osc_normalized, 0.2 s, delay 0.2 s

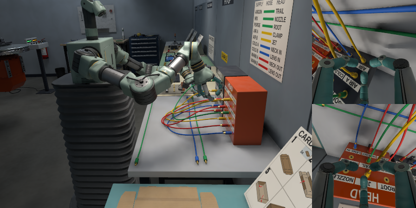R 636 -252 191, 44 -3 -90, 25 96 9, 31, tips 0 -23 133, 20 12 132, -21 12 133. L 630 169 71, 54 -53 -65, -19 68 -71, 30, tips 0 23 133, 20 -12 133, -21 -11 133. Camera 464 -1284 553, -8 93 -35, 100 7 -5

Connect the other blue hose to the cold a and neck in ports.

[-0.043, -0.124, -0.070, -0.007, 0.019, -0.179, 0.57, 0.000, 0.000, 0.000, 0.000, 0.000, 0.000, 0.000, 0.000, 0.000, -0.040, 0.063, 0.021, 0.126, 0.071, 0.164, 0.57, 0.000, 0.000, 0.000, 0.000, 0.000, 0.000, 0.000, 0.000, 0.000]
